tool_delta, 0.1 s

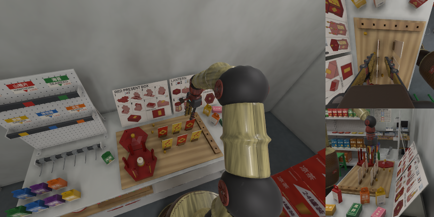R 181 738 591, -1 100 -1, 38 0 -92, 31. Camera 945, 0 75 66, 100 0 0

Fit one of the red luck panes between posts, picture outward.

R524495544500501509500
